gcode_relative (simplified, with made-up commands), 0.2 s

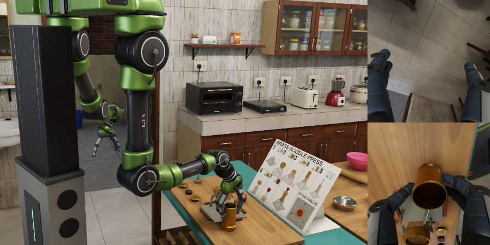R 475 -263 93, -1 0 -100, -93 36 0, 47, tips 0 -32 146, 12 31 147, -12 32 147. L 442 593 118, 0 0 -100, -100 0 0, 126, tips 0 75 145, 12 -74 147, -12 -74 147. Base. Camera -526 -1037 774, 67 70 -25, 73 -69 2

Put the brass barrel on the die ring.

T1 G91 G1 X0.1 Y0.1 Z-2.9 A0.0 B0.0 C0.0 S30.3
T1 M100 (thumb) 0.0 -1.6 0.1
T1 M100 (index) 0.0 -1.4 0.0
T1 M100 (middle) 0.0 -1.4 0.0
